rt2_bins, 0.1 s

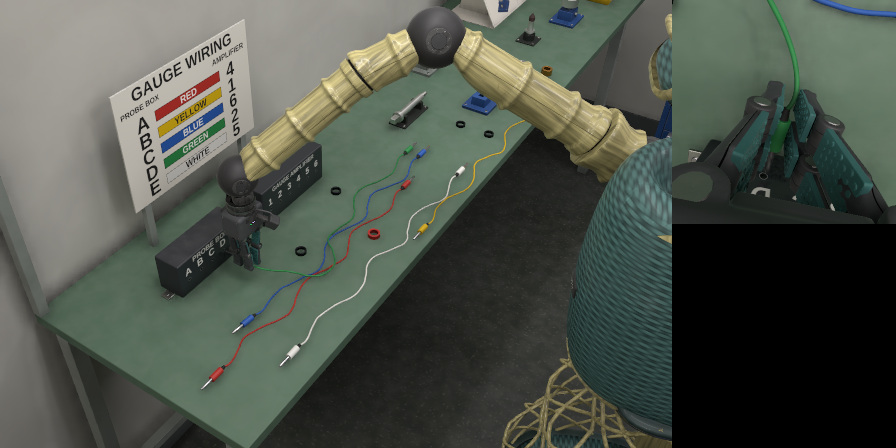R 892 -69 52, 0 0 -100, 39 92 0, 12. Base. Camera 454 1111 1226, 15 -74 -65, -98 -19 0

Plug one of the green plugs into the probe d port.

0 130 127 128 128 128 128 255 128 128 128
